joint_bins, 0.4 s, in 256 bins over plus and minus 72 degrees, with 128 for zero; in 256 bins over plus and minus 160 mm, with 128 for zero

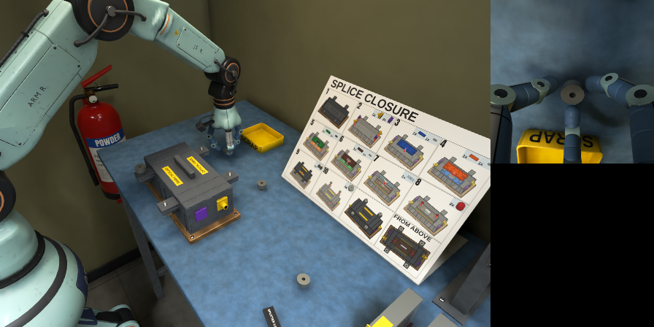R joints -10 38 84 -2 50 -57, 543 104 26, -1 0 -100, 36 93 0, 34, tips 0 -25 146, 22 12 146, -21 13 146. Torso joints 259. Base. Camera 121 -600 581, 46 66 -60, 81 -59 -2

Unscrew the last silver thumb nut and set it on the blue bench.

128 125 127 128 132 128 60 128 128 128 128 128 128 128 128 128 128 128 128 128
